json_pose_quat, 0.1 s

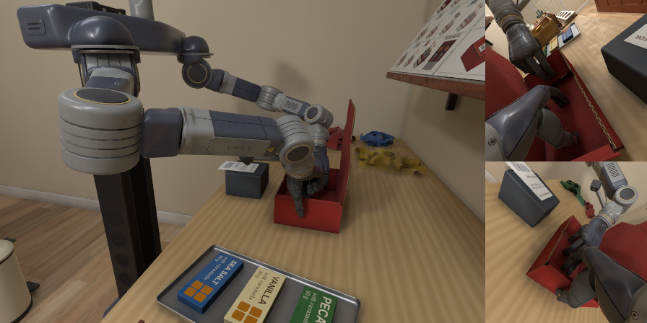R 497 -115 52, 17 6 -98, 2 100 6, 34, tips 15 20 124, 24 68 125, 6 69 124, -10 41 64, -21 39 58. L 503 26 17, 1 0 -100, -1 100 0, 59, tips 15 -10 125, 24 -85 125, 7 -84 125, -10 -40 66, -21 -39 59. Base. Camera 525 -714 378, -27 90 -34, 96 28 -1
{"right": {"position": [0.497, -0.115, 0.052], "rotation": [0.084, 0.011, 0.996, 0.031], "gripper": 0.034, "thumb": [0.015, 0.020, 0.124], "index": [0.024, 0.068, 0.125], "middle": [0.006, 0.069, 0.124], "ring": [-0.010, 0.041, 0.064], "little": [-0.021, 0.039, 0.058]}, "left": {"position": [0.503, 0.026, 0.017], "rotation": [0.004, -0.007, 1.000, -0.001], "gripper": 0.059, "thumb": [0.015, -0.010, 0.125], "index": [0.024, -0.085, 0.125], "middle": [0.007, -0.084, 0.125], "ring": [-0.010, -0.040, 0.066], "little": [-0.021, -0.039, 0.059]}, "base": [0.000, 0.000, 0.000]}

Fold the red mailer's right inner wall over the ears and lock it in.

{"right": {"position": [0.499, -0.120, 0.046], "rotation": [0.088, 0.010, 0.996, 0.018], "gripper": 0.027, "thumb": [0.015, 0.023, 0.124], "index": [0.024, 0.063, 0.124], "middle": [0.006, 0.067, 0.124], "ring": [-0.010, 0.041, 0.063]}, "left": {"position": [0.502, 0.028, 0.000], "rotation": [0.000, -0.005, 1.000, 0.000], "gripper": 0.062, "thumb": [0.015, -0.013, 0.125], "middle": [0.006, -0.093, 0.127], "ring": [-0.010, -0.040, 0.067]}}
